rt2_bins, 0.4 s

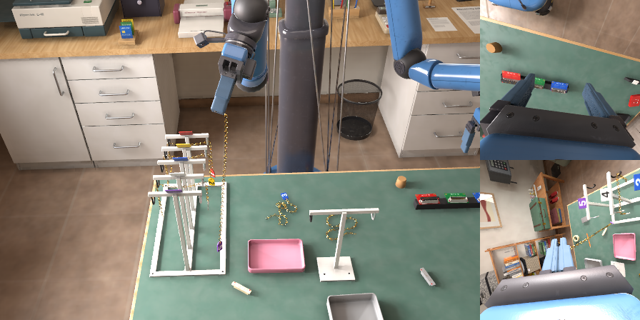R 659 -316 483, 68 -37 -63, -67 3 -74, 5. L 464 432 154, 0 0 -100, 0 100 0, 94. Base. Camera 1489 -307 1055, -75 3 -66, 6 100 -3

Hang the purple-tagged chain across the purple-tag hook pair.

0 146 108 126 128 137 126 255 128 128 128 128 128 128 0 128 128 128
